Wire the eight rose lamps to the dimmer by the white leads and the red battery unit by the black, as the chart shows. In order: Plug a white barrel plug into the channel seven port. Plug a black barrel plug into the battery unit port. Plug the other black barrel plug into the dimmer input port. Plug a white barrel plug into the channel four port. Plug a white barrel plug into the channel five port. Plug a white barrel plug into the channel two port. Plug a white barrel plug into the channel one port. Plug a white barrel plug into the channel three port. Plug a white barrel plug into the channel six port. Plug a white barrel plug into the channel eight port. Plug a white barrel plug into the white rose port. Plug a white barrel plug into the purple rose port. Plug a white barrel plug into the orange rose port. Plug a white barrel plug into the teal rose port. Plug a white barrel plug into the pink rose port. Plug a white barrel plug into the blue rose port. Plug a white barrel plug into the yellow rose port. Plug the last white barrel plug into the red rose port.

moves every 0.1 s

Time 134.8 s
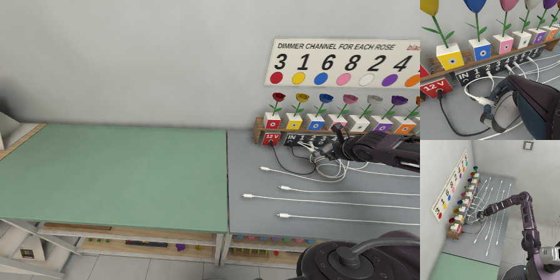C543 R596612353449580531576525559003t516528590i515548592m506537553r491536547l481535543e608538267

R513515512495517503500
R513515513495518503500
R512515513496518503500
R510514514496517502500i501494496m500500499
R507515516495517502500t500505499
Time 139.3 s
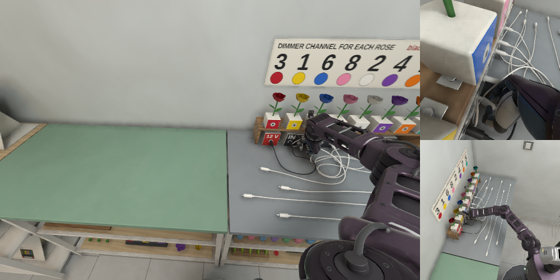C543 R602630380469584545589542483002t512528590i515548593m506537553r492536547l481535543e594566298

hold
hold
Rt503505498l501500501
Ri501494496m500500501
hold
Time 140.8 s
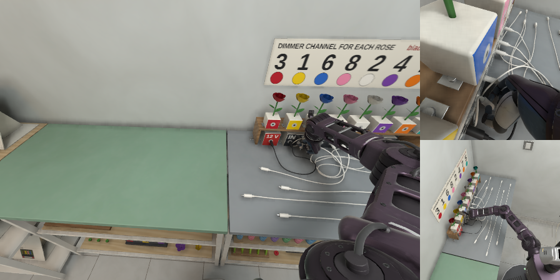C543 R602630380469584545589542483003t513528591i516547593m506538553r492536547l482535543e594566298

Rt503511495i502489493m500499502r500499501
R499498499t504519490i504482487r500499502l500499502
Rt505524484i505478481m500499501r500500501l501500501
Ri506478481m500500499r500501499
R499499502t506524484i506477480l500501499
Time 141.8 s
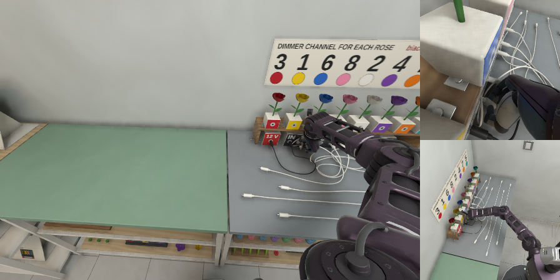C543 R601630382470584545589542483000t510530589i516547593m506537553r492536547l482535543e593567300

R499500508
hold
Rt510522486i505477481
hold
hold
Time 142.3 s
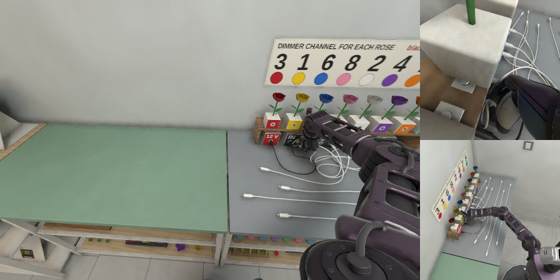C543 R601630383470584545589542483000t506531589i516546592m506538552r492536547l482535543e592567301

hold
hold
hold
hold
hold
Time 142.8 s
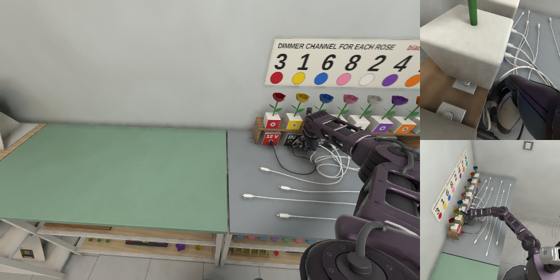C543 R601630383469584545589542483000t504531588i516544592m506538552r492536547l482535543e592567301

R498500499
Rt513519490i504482486r500500499
R499499498t512515493i503486490m500500499l500501499
Rt512511496i502489493
hold
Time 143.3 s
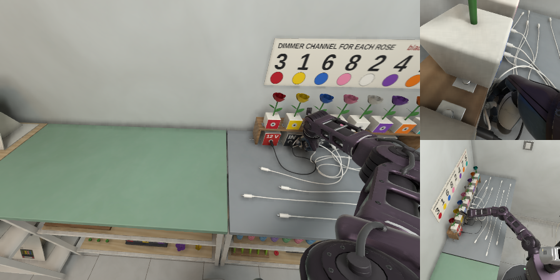C543 R601630383469584545589542483000t504531589i516544592m506538552r492536546l481536542e592567301

Rl500499500
hold
R499498498t511516493i503486490m500500501
R498486484t512518491i504484488
R497474469t511517491i503485488
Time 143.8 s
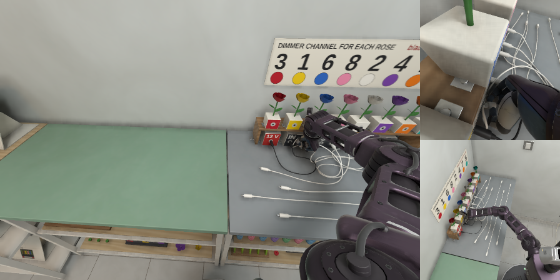C543 R601628381469584545589542483000t505530590i516544593m506538552r492536546l481535542e594566298

R498466458t511514493i503487490
R497467455t511517492i503485489
R496468455t512519490i504483486
R496471458t511521488i504481484
R497481472t512523486i505480482
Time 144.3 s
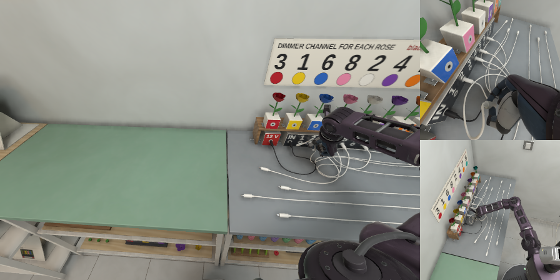C543 R599612361470584546590541483000t506530589i516544593m506538552r492536546l481535542e605549280

Rt512524485i505478480
hold
Rt512520488i504481484
R499499500t512516493i503486489m500500499l500501500
Rt512512495i502490492
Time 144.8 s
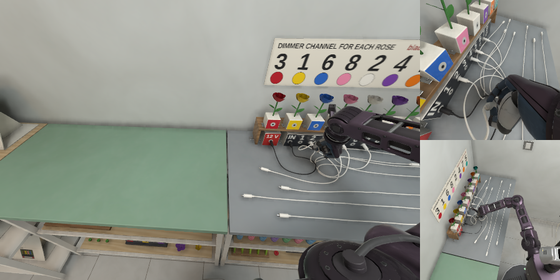C543 R599611358469584545589542483000t503531589i516543592m506538552r492536546l481535542e606547278

hold
R500498499l501500500
hold
hold
hold
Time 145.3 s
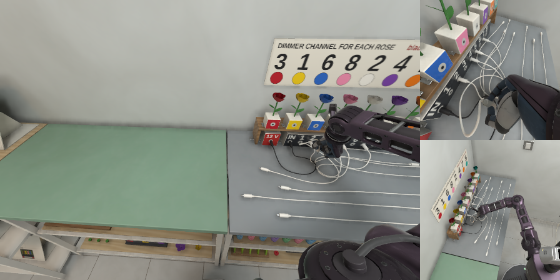C543 R600610357469584545589542483000t508529590i516546593m506538551r492536546l482536542e606547277

hold
hold
hold
R499499494499493497500
R500498489498486494500t505514494i503486490m500500501e503496490
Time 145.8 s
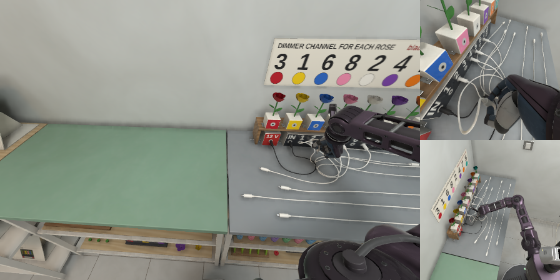C543 R599610357469584544590541486001t509529590i516546593m506538551r492536546l482536542e606546277

R500498485497483492500
R500498485497483492500
R500498485497483491500
R499498485497482492500
R499498485497482492500
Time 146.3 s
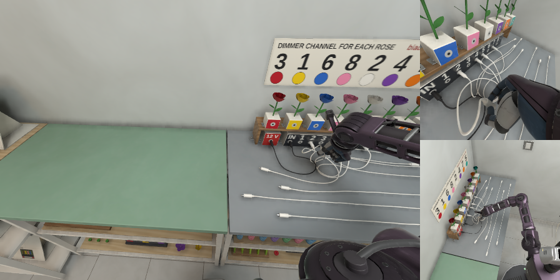C543 R600609349470591530595527512001t509529590i515546593m506538552r492536546l482536542e608542270

R500498485497482492500t504513494
R500499485497483492500
R499499486498483492500
R499498486498483492500
R499498486497484492500
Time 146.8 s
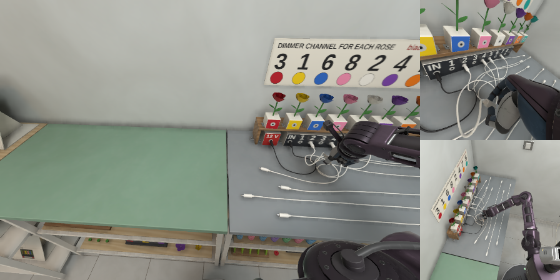C543 R600609342476595518591515540000t507529590i516546593m506538552r492536546l482536542e608537264

R499499490498489495500
hold
hold
hold
hold
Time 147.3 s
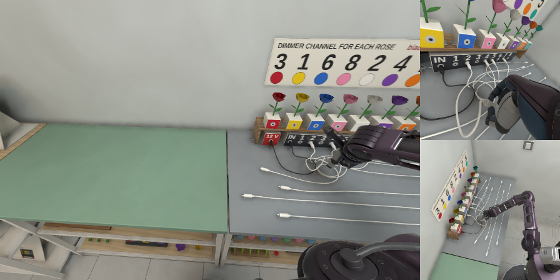C543 R600609339479597514587512548000t507529590i516546593m506538552r492536546l482536542e608535262

hold
R499500501
hold
Rt504512495i503485490
hold
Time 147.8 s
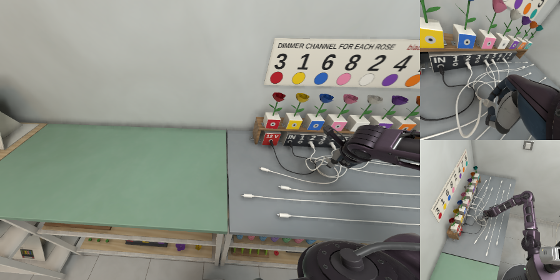C543 R600609339479597514587512548000t507529590i516546593m506538552r492536546l482536542e608535262

hold
hold
hold
hold
hold
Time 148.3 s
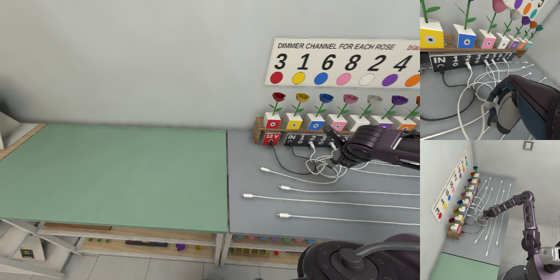C543 R600609339479597514587512548000t504530590i516544593m506538552r492536546l482536542e608535262

B499497500
B495490500
B489479500
B483468500
B479459499
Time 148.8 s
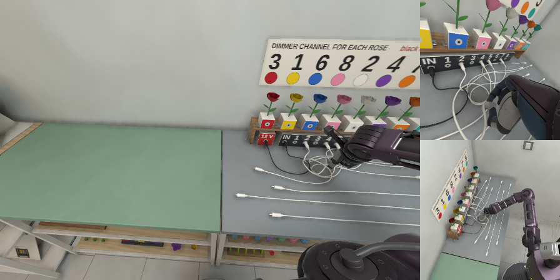C543 R601609339479597514587512548000t504530590i516544593m506538552r492536546l482536542e609535262

B475453499
B473449499
B473448499
B474449499
B476453500
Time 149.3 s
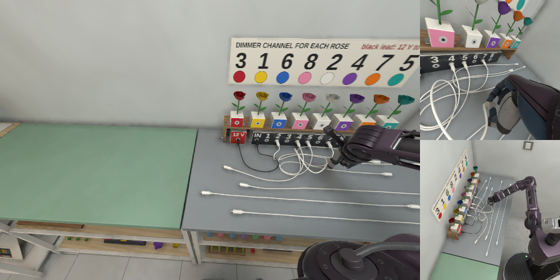C543 R600609339479597514587512548000t504530590i516544593m506538552r492536546l482536542e607535263

B479459500
B483467500
B489478500
B495490500
hold
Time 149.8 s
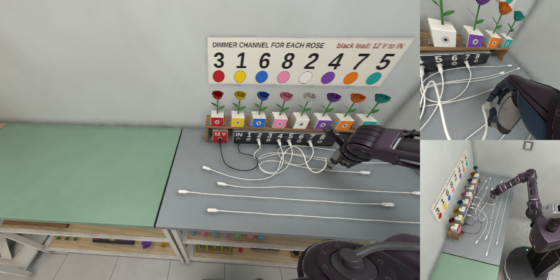C543 R599609339479597514587512548000t504530590i516544593m506538552r492536546l482536542e606535263

hold
hold
hold
hold
Rt508512495i502488491
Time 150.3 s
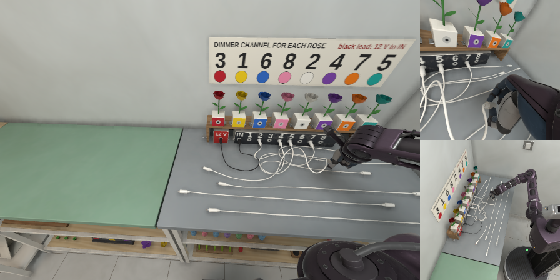C543 R600609339479597514587512548000t504530590i516544593m506538552r492536546l482536542e607535263

hold
hold
hold
hold
hold
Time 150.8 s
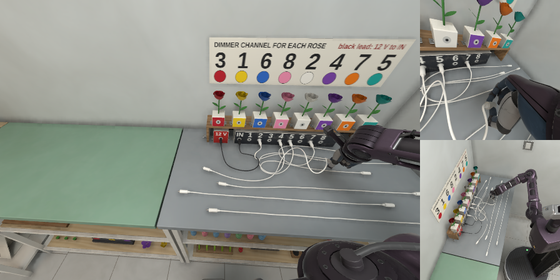C543 R600609339479597514587512548000t504530590i516544593m506538552r492536546l482536542e608535262

hold
hold
hold
hold
hold
